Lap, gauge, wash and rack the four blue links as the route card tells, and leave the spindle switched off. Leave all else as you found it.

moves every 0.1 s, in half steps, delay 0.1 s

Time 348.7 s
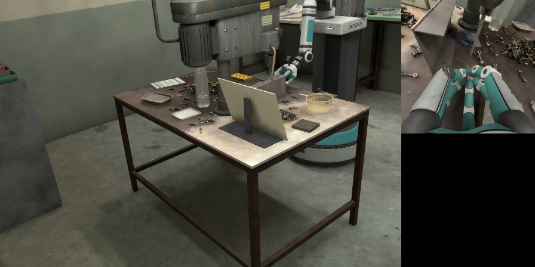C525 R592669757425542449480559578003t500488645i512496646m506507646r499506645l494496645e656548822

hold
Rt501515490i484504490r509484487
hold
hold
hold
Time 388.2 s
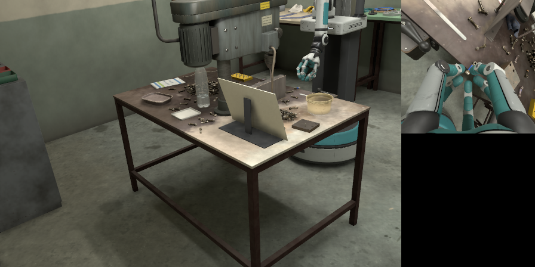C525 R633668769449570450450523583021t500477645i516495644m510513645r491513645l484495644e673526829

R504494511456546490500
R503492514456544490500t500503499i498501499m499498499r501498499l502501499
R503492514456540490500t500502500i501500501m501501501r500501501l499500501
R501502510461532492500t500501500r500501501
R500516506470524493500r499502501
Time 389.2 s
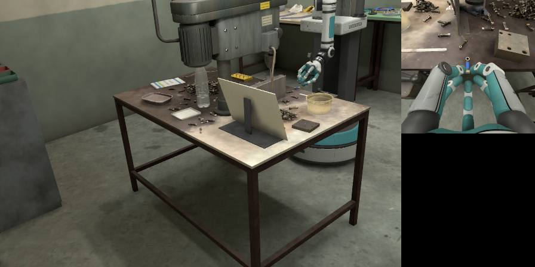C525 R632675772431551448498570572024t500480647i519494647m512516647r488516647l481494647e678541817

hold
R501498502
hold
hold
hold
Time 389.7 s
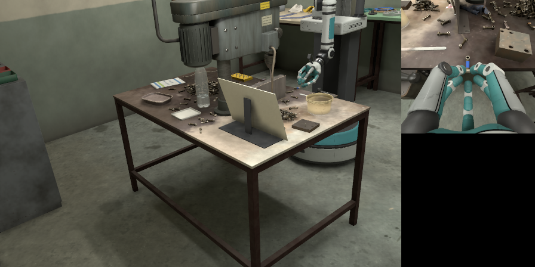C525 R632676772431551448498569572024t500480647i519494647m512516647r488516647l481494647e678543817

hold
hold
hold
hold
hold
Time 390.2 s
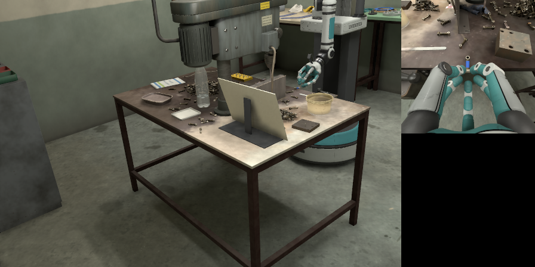C525 R632676772431551448498569572024t500480647i519494647m512516647r488516647l481494647e678543817

hold
hold
hold
hold
hold
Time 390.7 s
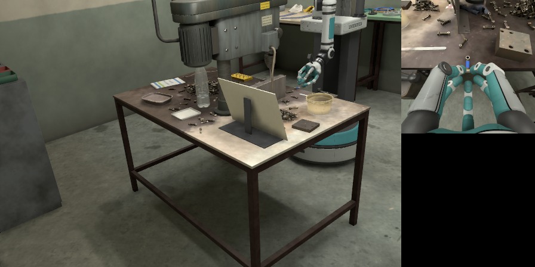C525 R632676772431551448498569572024t500480647i519494647m512516647r488516647l481494647e678543817

R495506498
R489514493
R483520489
R481520487
R483514489
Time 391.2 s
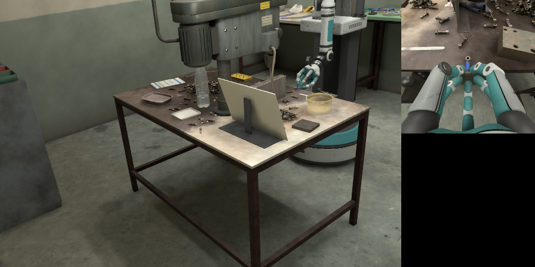C525 R629680769431551449498569572024t500480647i519494647m512516647r488516647l481494647e676546816

R489506491
R493502498
hold
R501498502
hold
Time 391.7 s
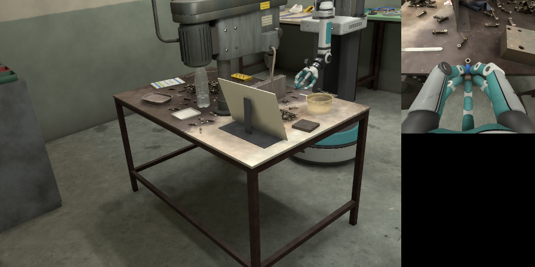C525 R627682768431551448498569572024t500480647i519494647m512516647r488516647l481494647e674549815

hold
hold
Rt500501500i499500500m499499500r501499500l501500500
Rt500504500i496501500m497496500r503496500l504501500
Rt500505500i495502500m497495500r503495500l505502500
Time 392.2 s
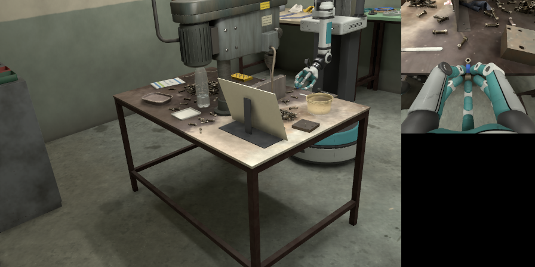C525 R627682768431551448498569572023t500481647i518494647m511516647r489516647l481494647e674549815

Rt500505500i495502500m496495500r503495500l505502500
Rt500505500i494502500m496495500r504495500l506502500
Rt500500499i499500499m496495499r504495499l506502499
Rt500499499r504495499l506502499
Rm499498499r504494501l501500499
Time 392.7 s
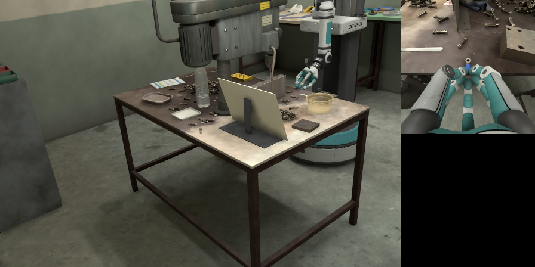C525 R627681768431551448498569572011t500485648i515496648m507511648r493510648l487496648e674549815

Rr504494502
R498498501t500504498i494502497m495494496r505492498l507503496
Rt500509496i487504493m491488492r508489489l515506492
Rt500514493i481506489m487482487r512484482l521508487
Rt500513493i481506488m486482485r512484482l521508486
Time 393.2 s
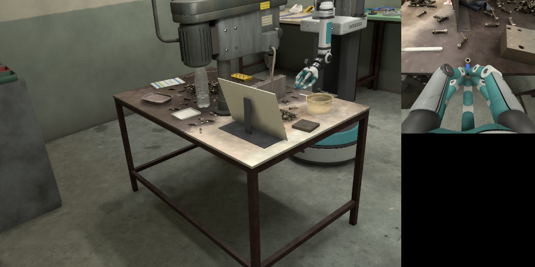C525 R627682768431551449498569572007t500485646i514496646m507509647r495506649l489496647e674549815

Ri481504488r512484484
Rm487482486r512484486
hold
hold
hold
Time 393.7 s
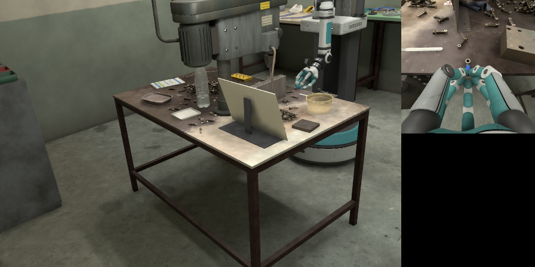C525 R627681768431551448498569572006t500486645i513498646m507509647r495507647l489496647e674549815

hold
hold
Ri481503489m486483486r512485487l520509487
hold
hold
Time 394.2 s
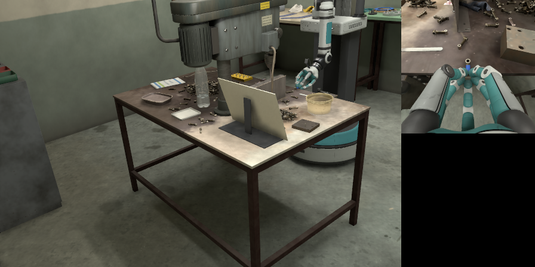C525 R627681768431551448498569572006t500486645i513498646m507509647r495507647l489496647e674549815

R499494503
R501488502
R501476502t500509495i484501491m487485488r510488489l518509488
R501464504t500506496i487500493m489487490r508490492l515508490
R498456505499500498500i489504493m488488490l516505489
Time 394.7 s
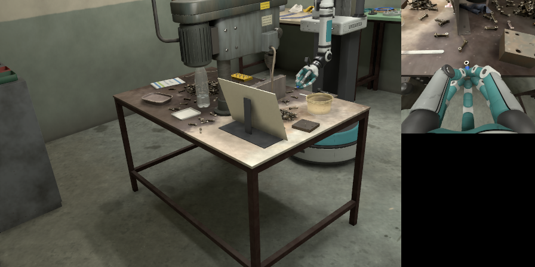C525 R627678768431551448498569572005t500487645i511495646m507508647r495507647l489498647e674546816

R491456503501500497500r508490492l517503490
R469464502503498497500t500506497i489506493m490489491
R440474497504496492500r507491493l516502490
R416484495503496490500
R402490491505496490500
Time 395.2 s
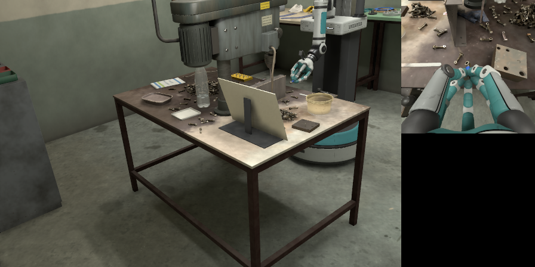C525 R617669767435555448500568573004t500487645i512495646m507507646r496506646l489498646e669536823

R407494487505496490500i489507492l517501490
R421494480502498493500t500508496i487508491m489487490r508489492l519502489
R441496476501498497500t500509495i485509490m488486488r509488491l521502487
R454496471t500510494i484509489m487485487r509487490l522503486
R466496476l522502486
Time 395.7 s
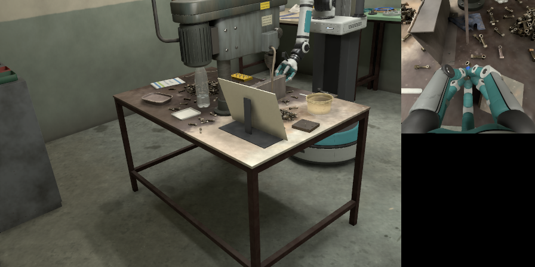C525 R596669761440561449502565576004t500487645i512495646m507507646r496506646l490498646e655536829

R478496484i484509489r508488491
R489498493i484510489
hold
R500496500
hold
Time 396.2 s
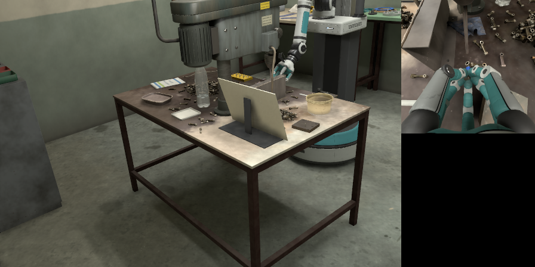C525 R592669758440561449502565576004t500488645i512496645m507507646r496506646l490498646e653539829

Ri484510489l522501486
hold
hold
hold
Ri484511488l523501485
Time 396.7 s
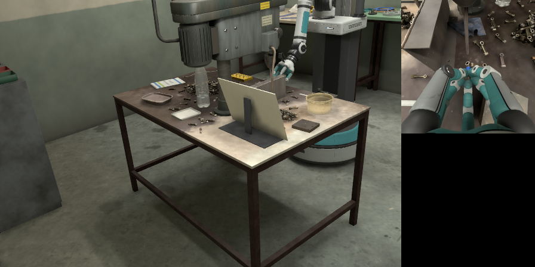C525 R592668758440561449502565576004t500488645i512496646m507507646r496506646l490498646e653539829

hold
hold
hold
hold
hold
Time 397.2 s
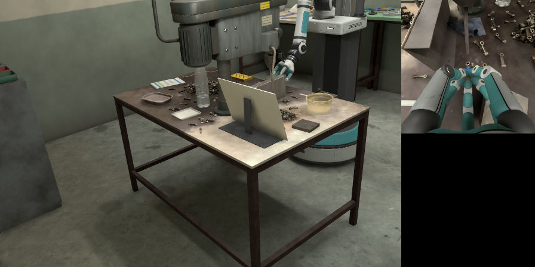C525 R592668758440561449502565576004t500488645i512497645m506507646r495506646l490497646e653539829

hold
Rt499509495m487484487r508489492
hold
hold
hold
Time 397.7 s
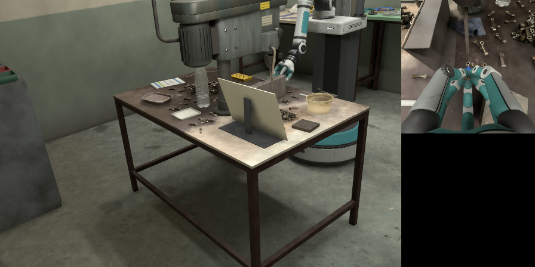C525 R592668758440561449502565576004t500488645i512497645m506507646r495506646l490497646e653539829

Rt499509495r509490492l524502484
hold
Rt499509495i483504489r512485487
hold
hold
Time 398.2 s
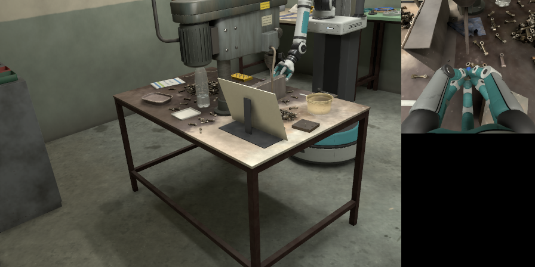C525 R592668758440561449502565576003t500488645i512497645m506506646r495505646l490497646e653539829

hold
Rt499510494i483507488
hold
hold
hold
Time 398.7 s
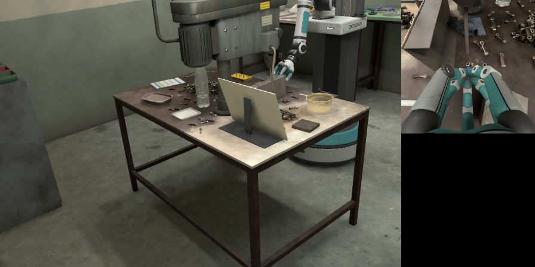C525 R592668758440561449502565576003t500487645i512496645m506506646r495505646l490497646e653539829

Rt499509494l524501484
hold
hold
hold
hold
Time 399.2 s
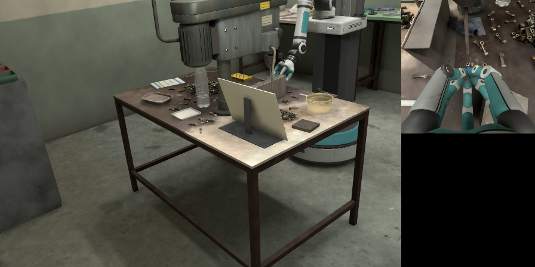C525 R592668758440561449502565576003t500487645i512496645m505506646r495505646l491496646e653539829

Rt499509495i482508487
hold
hold
hold
hold
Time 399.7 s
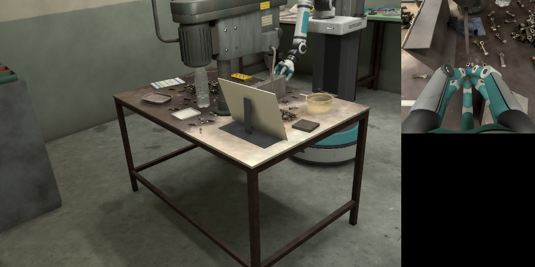C525 R592668758440561449502565576003t500487645i512496645m505506646r495505646l491496646e653539829

hold
hold
hold
Rt499509496r512486487l523501485
hold
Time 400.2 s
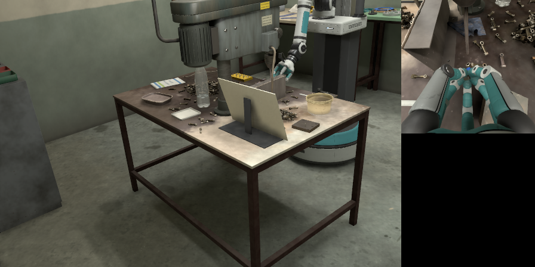C525 R592668758440561449502565576003t500487645i512496645m505506646r495505646l491496646e653539829

hold
Rt499509495i483505489l523502485
hold
hold
R509498508
